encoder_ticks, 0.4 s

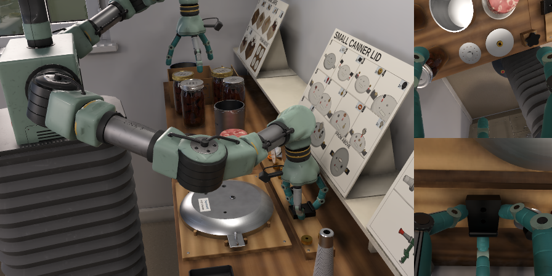R joints 70 45 -71 77 -141 102 126, 597 -350 29, 13 -2 -99, 62 78 6, 44, tips 0 -30 147, 26 16 147, -26 15 146. L joints 114 36 -91 103 -110 122 -64, 459 161 299, 0 0 -100, 0 -100 0, 142, tips 0 82 147, 71 -41 147, -71 -41 147. Torso joints 405. Base. Camera 129 -1177 673, 24 87 -43, 96 -29 -5
2843,2559,1238,2920,439,3212,3487,44,0,-30,147,26,16,147,-26,15,146,3346,2454,1016,3216,795,3437,1324,142,0,82,147,71,-41,147,-71,-41,147,405,0,0,2048

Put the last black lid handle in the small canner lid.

2848,2634,1247,3096,417,3237,3543,29,0,-17,141,9,5,139,-11,6,140,3346,2454,1016,3217,795,3437,1325,142,0,82,147,71,-41,147,-71,-41,147,405,0,0,2048
